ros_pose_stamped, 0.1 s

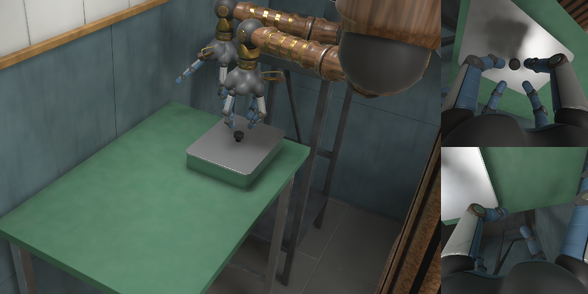R 705 -479 148, 0 0 -100, 55 -83 0, 45, tips 0 -32 179, 146 0 158, 0 32 179, -146 0 157. L 542 -323 148, 1 0 -100, -98 22 -1, 62, tips 0 41 178, 40 0 179, 0 -41 179, -41 0 179. Base. Camera -17 930 926, 37 -75 -54, -87 -49 7
right_pose: {position: {x: 0.7047, y: -0.4789, z: 0.1483}, orientation: {x: -0.958, y: -0.287, z: 0.000, w: 0.001}}
right_gripper: {position: 0.0451}
right_thumb: {thumb_x: 0.0000, thumb_y: -0.0324, thumb_z: 0.1786}
right_index: {index_x: 0.1456, index_y: 0.0001, index_z: 0.1578}
right_middle: {middle_x: 0.0001, middle_y: 0.0324, middle_z: 0.1786}
right_ring: {ring_x: -0.1461, ring_y: 0.0001, ring_z: 0.1574}
left_pose: {position: {x: 0.5423, y: -0.3233, z: 0.1482}, orientation: {x: -0.625, y: 0.781, z: -0.003, w: 0.003}}
left_gripper: {position: 0.0617}
left_thumb: {thumb_x: 0.0000, thumb_y: 0.0405, thumb_z: 0.1784}
left_index: {index_x: 0.0402, index_y: -0.0004, index_z: 0.1789}
left_middle: {middle_x: 0.0000, middle_y: -0.0408, middle_z: 0.1791}
left_ring: {ring_x: -0.0411, ring_y: -0.0003, ring_z: 0.1792}
base: {forward: 0.0000, left: 0.0000, turn_left: 0.000}

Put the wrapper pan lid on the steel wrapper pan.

right_pose: {position: {x: 0.7048, y: -0.4790, z: 0.1483}, orientation: {x: -0.958, y: -0.287, z: 0.000, w: 0.001}}
right_gripper: {position: 0.0457}
right_index: {index_x: 0.1459, index_y: 0.0001, index_z: 0.1575}
right_middle: {middle_x: 0.0001, middle_y: 0.0327, middle_z: 0.1793}
right_ring: {ring_x: -0.1463, ring_y: 0.0001, ring_z: 0.1578}
left_pose: {position: {x: 0.5420, y: -0.3228, z: 0.1851}, orientation: {x: -0.625, y: 0.781, z: 0.000, w: 0.004}}
left_gripper: {position: 0.0622}
left_thumb: {thumb_x: 0.0000, thumb_y: 0.0406, thumb_z: 0.1784}
left_index: {index_x: 0.0406, index_y: -0.0004, index_z: 0.1782}
left_middle: {middle_x: 0.0000, middle_y: -0.0406, middle_z: 0.1791}
left_ring: {ring_x: -0.0410, ring_y: -0.0004, ring_z: 0.1792}
